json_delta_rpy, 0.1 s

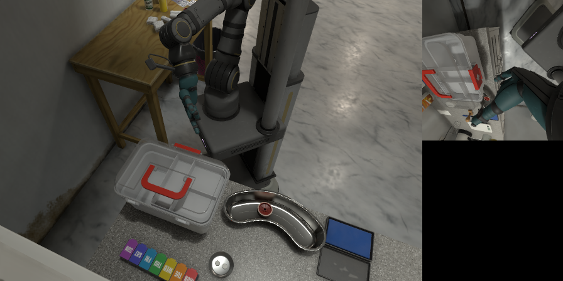R 253 266 170, 12 98 -14, -12 -13 -98, 61, tips 13 -11 103, 13 89 104, 6 37 62. Camera 381 700 699, -22 -55 -80, -92 38 -1

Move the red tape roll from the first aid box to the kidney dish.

{"arm": {"position": {"x": -2.2, "y": -1.7, "z": 14.4}, "grip": 0.75}}
